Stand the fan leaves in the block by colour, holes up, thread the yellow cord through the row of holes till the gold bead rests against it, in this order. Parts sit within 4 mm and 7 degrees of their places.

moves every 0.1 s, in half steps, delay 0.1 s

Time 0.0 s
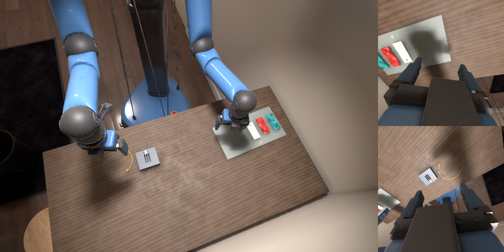C567 R446668298500600500400500505094e424634371 L556706335500600500400500505094e524664407

hold
B502500501
B508500504
B515499508
L500502496 B521499512
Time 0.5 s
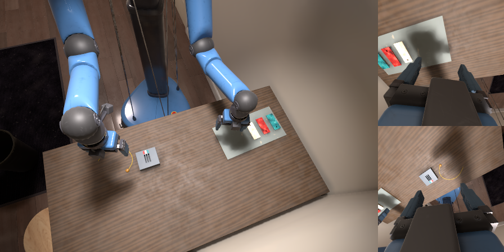C567 R448667296500600500400500504094e425634368 L557706334500600500400500504094e524664404

B525499515
B527499515
B526499515
B523500514
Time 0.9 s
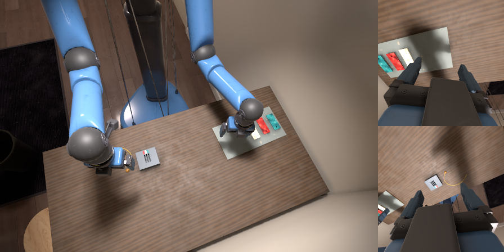C567 R454669282500600500400500499094e428634355 L561706326500600500400500499094e525664396

B519500511
B512500507
R499496506 B505500504
hold
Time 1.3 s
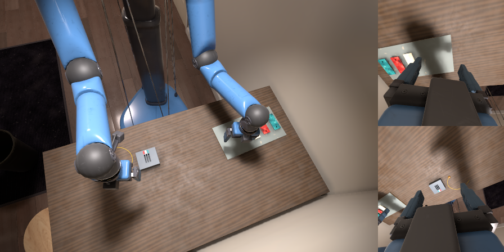C567 R459668277500600500400500497094e430634348 L565707323500600500400500497094e527664392

hold
hold
hold
hold
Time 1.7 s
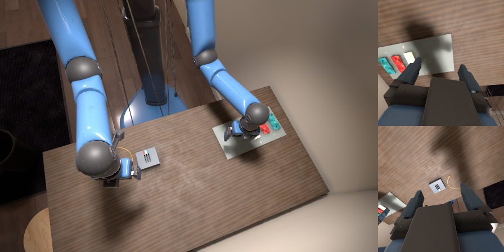C567 R458668278500600500400500497094e430634348 L564706324500600500400500497094e527664392

hold
R500508500e500510500 L500508500e500510500
R500524502e500526500 L500524502e500526500
R500538502e500538500 L500538502e500538500
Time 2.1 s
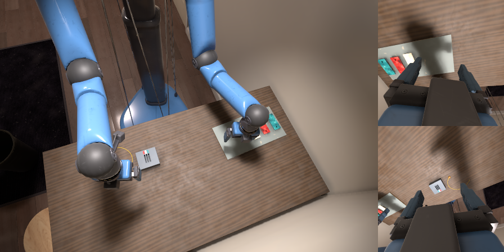C567 R458671277500600500400500497094e430636348 L564709323500600500400500497094e527666392

R500544500e500542500 L500544500e500542500
R500540500e500542500 L500540500e500542500
R500530500e500534500 L500530500e500534500
Re500516500 Le500516500
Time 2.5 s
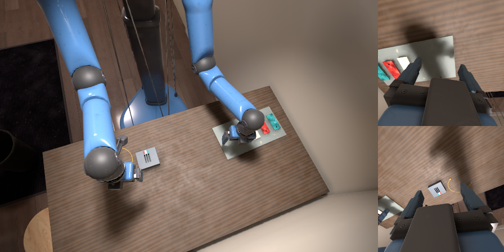C567 R459680278500600500400500497094e430645348 L564718323500600500400500497094e527675392

hold
R500498502
hold
hold
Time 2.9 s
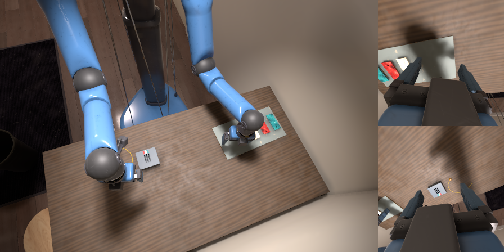C567 R459680278500600500400500497094e430645348 L564718324500600500400500497094e527675392

L518502506504496500460
L539504516508490503460
L567504531516484504460
L595506541522478504500
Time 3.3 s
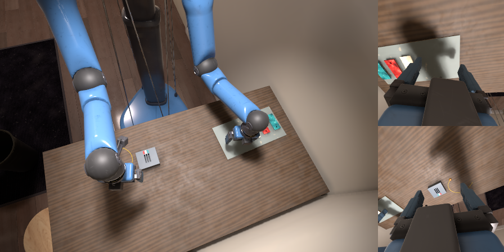C567 R458680277500600500400500497094e430645348 L573719327498600507401499490079e531673389

L608506546524476504469
L612506549526474504500
L608506548524474504500
L598506543522478504500
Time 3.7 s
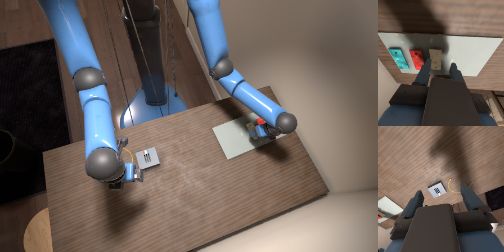C567 R459680278500600500400500497094e430645348 L597720337491597524405498470048e547665381

L573508533518484504500
L546512522512488501500
L521514512
L506514505
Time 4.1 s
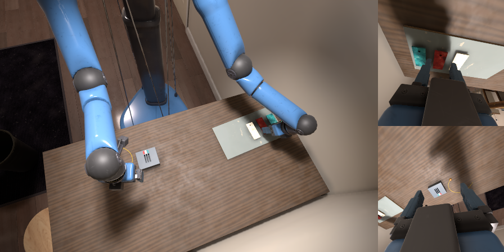C567 R459680278500600500400500497094e430645348 L608723343486594532408499461048e558656377

L500512502
L498508502
L498504500
hold
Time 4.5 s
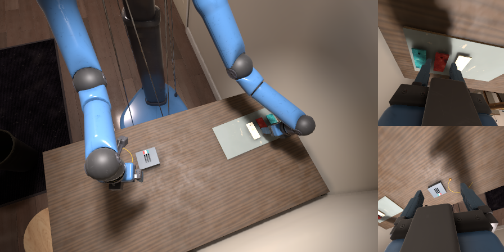C567 R458680278500600500400500497094e430645348 L608725343487594532408500461048e558656377

L500500500
hold
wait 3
L500498502
hold
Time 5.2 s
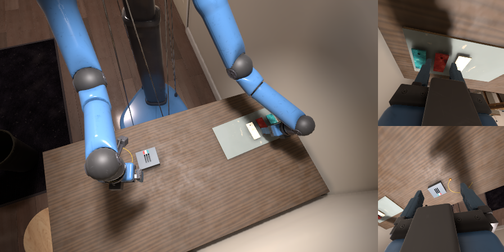C567 R459680278500600500400500497094e430645348 L608725343487594532408500461048e558656377

hold
hold
L500504500
L500510502
L500516502
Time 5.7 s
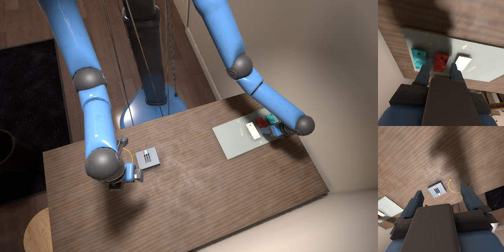C567 R459680278500600500400500497094e430645348 L608726343487594532408500461048e558656377

L500520504
L498518504
L498514502
L498510502
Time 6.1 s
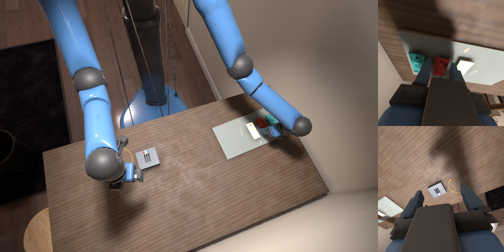C567 R459680278500600500400500497094e430645348 L608730344487594532408500461048e558656377

L500506502
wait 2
L500500500500500500460
L500500500500500500460
L500500500500500500460
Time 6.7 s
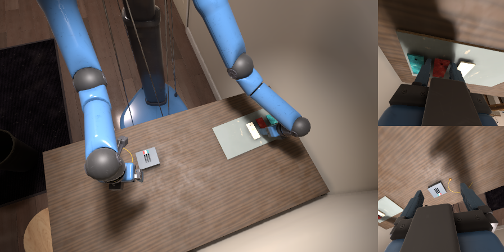C567 R459680278500600500400500497094e430645348 L608731344487594532408500461048e558656377

hold
L500498500500500500464
hold
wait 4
L500494502
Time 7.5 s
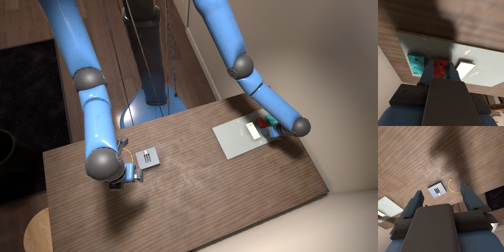C567 R459680278500600500400500497094e430645348 L608731344487594532408500461035e558656377

L496486500
L486474497494504501500
L469466491488508503500
L437468484477516508500
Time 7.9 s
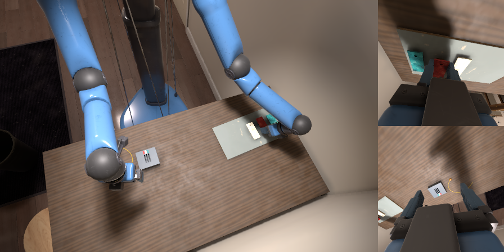C567 R459680277500600500400500497094e430645348 L605726343487595527407497464035e554660380

L410470477467524513500
L390472471460530516500
L378474468456532518500
L377478466454532518500
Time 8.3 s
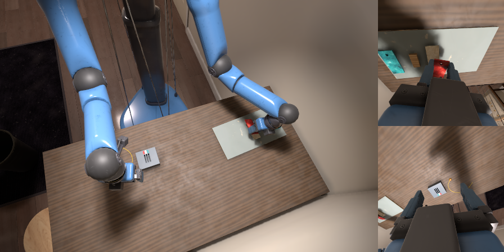C567 R458680278500600500400500497094e430645348 L582720337480598503403481488035e538672392

L377482466454532520500
L379482466454534520500
L379482466454534518500
L377482466452532518500
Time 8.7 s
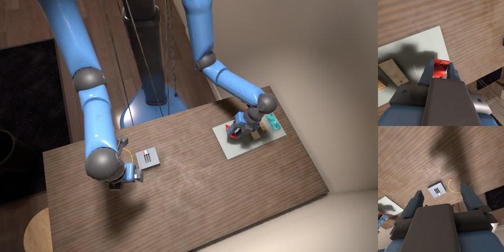C567 R459680278500600500400500497094e430645348 L556716330465591477407470521035e525678403

L377480466452532520500
L379480466454532520500
L379480466454532518500
L379480466452532518500
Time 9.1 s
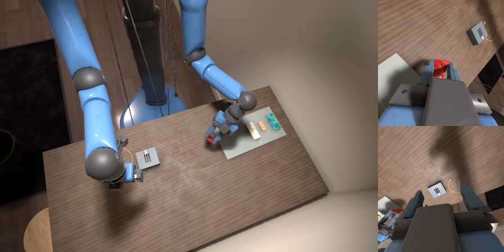C567 R458680278500600500400500497094e430645348 L529711322446574459420471553035e516680412

L379480466452532518500
L379480466452532518500
L379480466452534518500
L380482469454532518500
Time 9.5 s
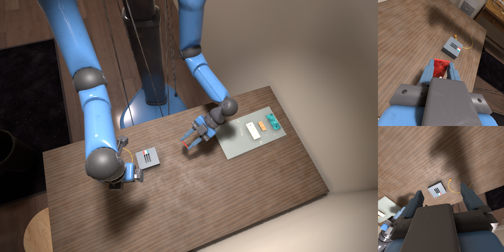C567 R459680278500600500400500497094e430645348 L502707315427550453440485579035e513680416

L382484469456532518500
L386490469456530518500
L394496470458528516500
L418506476469520511500
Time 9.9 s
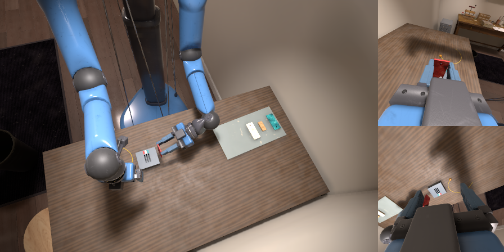C567 R459680278500600500400500497094e430645348 L477705309412525460460507592035e514680410

L445512485481512506500
L469514491492506503500
L484512495
L492510499
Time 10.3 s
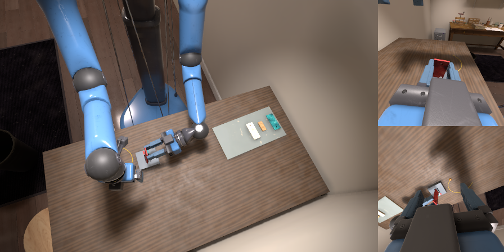C567 R459680278500600500400500497094e430645348 L469708306409519463465514593035e513680405

L496506500
hold
hold
hold
L500502500
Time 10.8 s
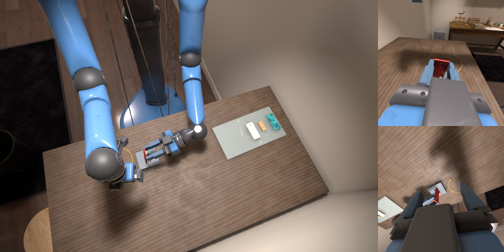C567 R459680278500600500400500497094e430645348 L469709306409519463465514593035e513680405

L500506500
L498510500498500500500
L498510500
L500508500
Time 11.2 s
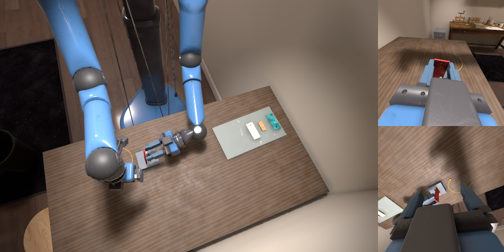C567 R459680278500600500400500497094e430645348 L468711306409519463465514593035e513679405

L500506502
L501504508
L501504512
L501506512
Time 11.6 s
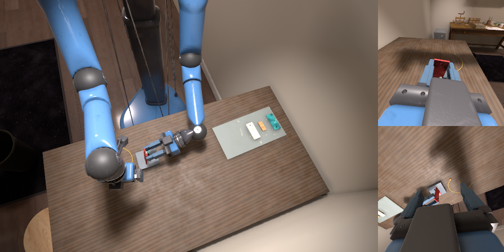C567 R459680278500600500400500497094e430645348 L469711307409518463465515592035e513680406

L501506512
L499506514
L497502508
L496502502504500498500
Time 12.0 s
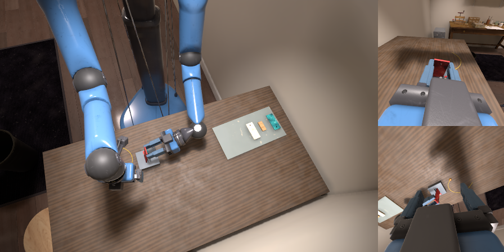C567 R458680278500600500400500497094e430645348 L468712309409519463465514593035e513680407

L496504496509500495500
L495506493513502493500
L495506493513502493500
L495508493513500493500
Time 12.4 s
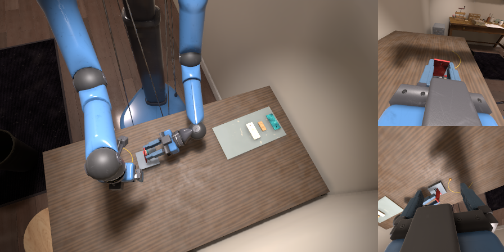C567 R459680278500600500400500497094e430645348 L468713308410526466467508594035e513680405

L495508493513500493500
L495508491513500493500
L495508493511500495500
L496508496
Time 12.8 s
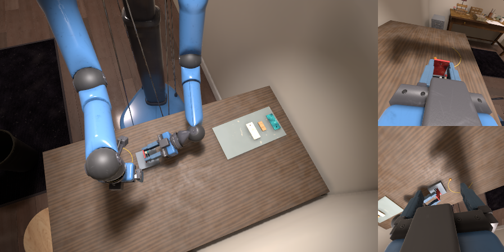C567 R459680278500600500400500497094e430645348 L467715306411534468467501594035e513679403

L498508498502500498500
L500508498
L500506500
hold
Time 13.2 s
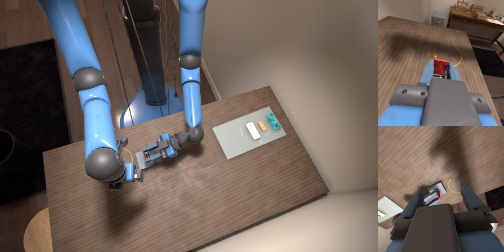C567 R459680278500600500400500497094e430645348 L466717306411534469467500594035e513679402

hold
L500502500500500500513
hold
hold
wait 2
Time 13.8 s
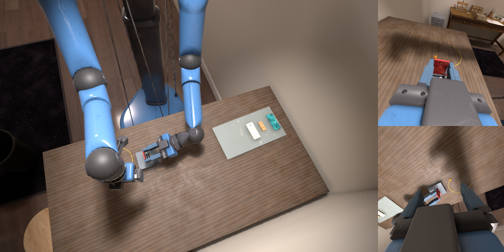C567 R459680278500600500400500497094e430645348 L467717306411534469467500594047e513679402

hold
hold
hold
hold
L504496502
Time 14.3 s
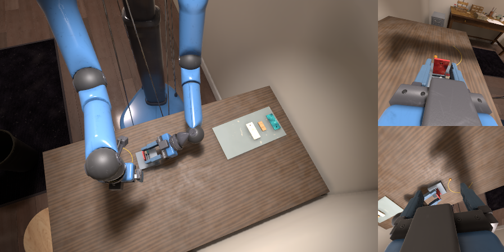C567 R459680278500600500400500497094e430645348 L466717306411534469467501594048e513679402

L510492505
L519484508
L529474511
L539462514502498500500
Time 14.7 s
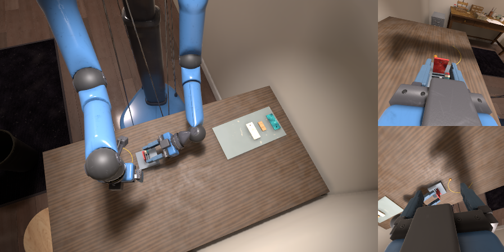C567 R459680277500600500400500497094e430645348 L470714307411534469467501594048e513679404

L548458519504494498500
L566470524511484495500
L584488530519474492500
L599502534523466490500
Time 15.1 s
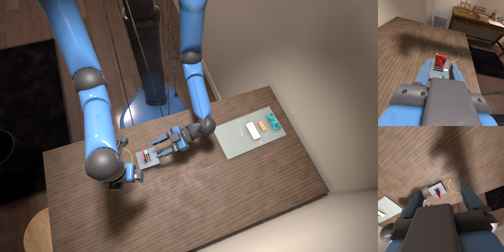C567 R459680277500600500400500497094e430645348 L483707311416539463458496591048e513680412

L607510536527460489500
L613516539529456489500
L617518539529456487500
L619516539529456487500
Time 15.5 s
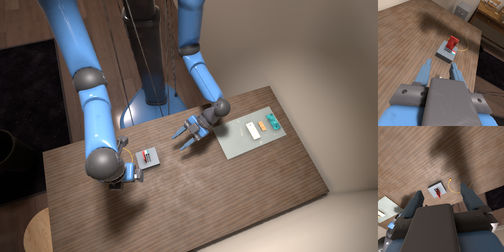C567 R459680278500600500400500497094e430645348 L507710320433555449432484572048e510680422

L621516540531454487500
L621518540531454487500
L619518539532454485500
L617518539530456485500
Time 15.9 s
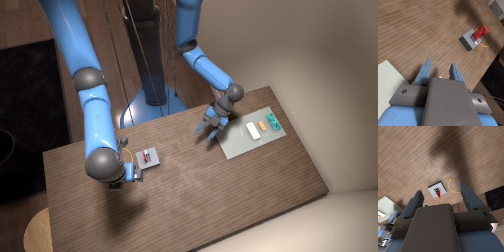C567 R459680278500600500400500497094e430645348 L533713328458572445411478540048e509680422

L617516539529456487500
L619516539531456487500
L619516539531456487500
L619516539532456485500
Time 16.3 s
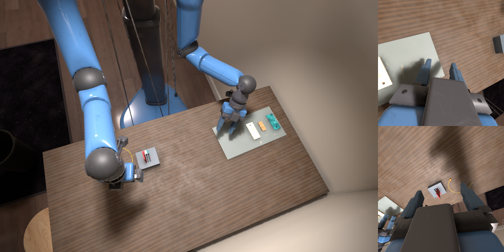C567 R458680278500600500400500497094e430645348 L559716337483587453402483503048e513681418

L617516539530456485500
L611516537527458487500
L593516531525464488500
L564516520517476492500
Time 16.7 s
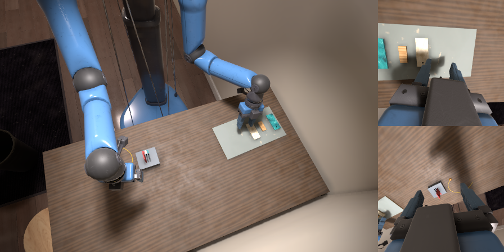C567 R459680278500600500400500497094e430645348 L584720345504596471405495470048e521680411

L537518510509488495500
L516518502
L504514498502498498500
L500510498
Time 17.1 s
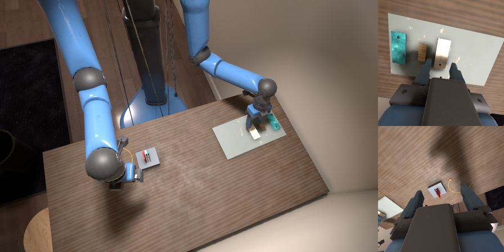C567 R459680278500600500400500497094e430645348 L591724347509597477408500461048e523679409

L498506500
hold
L500500500
hold
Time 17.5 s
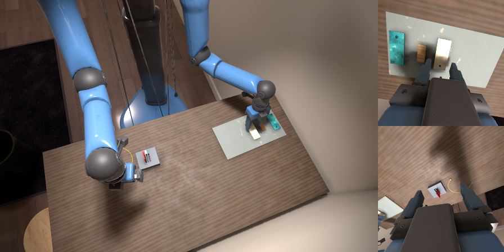C567 R459680278500600500400500497094e430645348 L591725347510597478408500461048e523679410

hold
L500504500
L500510498
L502516498500502500500
L502520496
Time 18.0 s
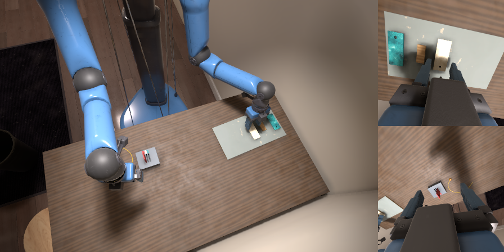C567 R459680278500600500400500497094e430645348 L591727347509597478408500462048e523679409

L502520498
L500516498
L500510500
L500506500
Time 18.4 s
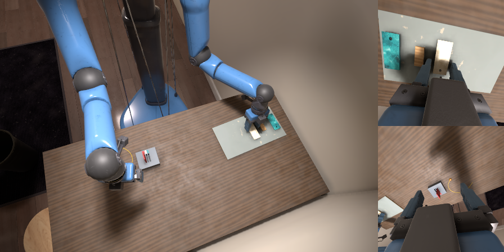C567 R459680278500600500400500497094e430645348 L591731346509597478408500462048e524679409

L500504500
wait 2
L500498500500500500460
L500498500500500500460
L500500500500500500460
hold
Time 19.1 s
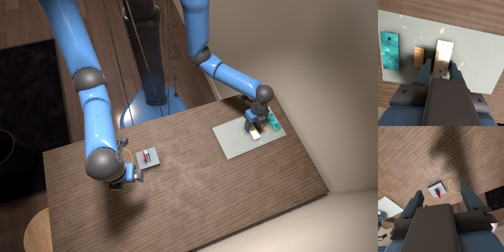C567 R459680278500600500400500497094e430645348 L591731346509597478408500462048e524679409

L500500502500500500460
L500498502500500500490
L498498500500500500490
L500500500500500500490
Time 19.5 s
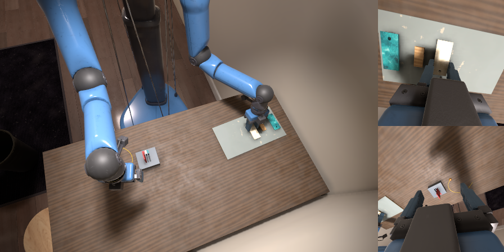C567 R459680278500600500400500497094e430645348 L591731346509597478408500462035e524679409

L500500500
hold
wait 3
L500492500
L498484500
